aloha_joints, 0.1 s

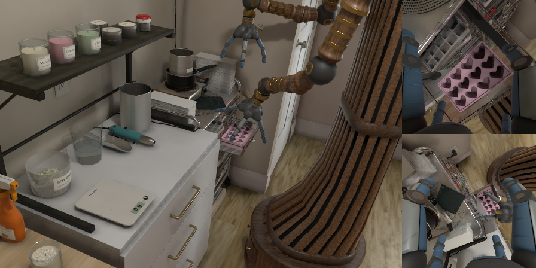R joints -78 -37 68 119 35 -101 -68, 458 -368 392, 0 0 -100, 0 100 0, 195, tips 0 -110 179, 109 0 179, 0 109 179, -109 0 179. L joints -5 10 -63 61 -10 -50 150, 428 -168 85, 34 -15 -93, -26 -96 6, 195, tips 0 110 179, 143 0 160, 0 -110 179, -146 0 157. Torso joints 662. Camera 453 1532 992, 9 -86 -50, -99 -14 8
[-0.095, 0.168, -1.107, 1.056, -0.167, -0.865, 2.625, 1.00, 0.000, 0.110, 0.179, 0.143, 0.000, 0.160, 0.000, -0.110, 0.179, -0.146, 0.000, 0.157, -1.368, -0.645, 1.195, 2.077, 0.607, -1.766, -1.181, 1.00, 0.000, -0.110, 0.179, 0.109, 0.000, 0.179, 0.000, 0.109, 0.179, -0.109, 0.000, 0.179, 0.662]

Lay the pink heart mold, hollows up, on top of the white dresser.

[-0.097, 0.169, -1.108, 1.055, -0.168, -0.867, 2.628, 1.00, 0.000, 0.110, 0.179, 0.147, 0.000, 0.156, 0.000, -0.110, 0.179, -0.146, 0.000, 0.157, -1.368, -0.645, 1.195, 2.077, 0.607, -1.766, -1.181, 1.00, 0.000, -0.110, 0.179, 0.109, 0.000, 0.179, 0.000, 0.109, 0.179, -0.109, 0.000, 0.179, 0.662]
